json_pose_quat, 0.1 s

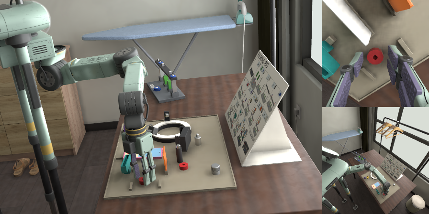R 296 -619 812, 0 -1 -100, 33 -94 1, 44. Base. Camera -131 -1684 1497, 41 83 -38, 87 -48 -11
{"arm": {"position": [0.296, -0.619, 0.812], "rotation": [0.004, 0.986, 0.168, 0.000], "gripper": 0.044}, "base": [0.000, 0.000, 0.000]}

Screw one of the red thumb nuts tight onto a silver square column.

{"arm": {"position": [0.296, -0.620, 0.807], "rotation": [0.005, 0.986, 0.168, -0.001]}}
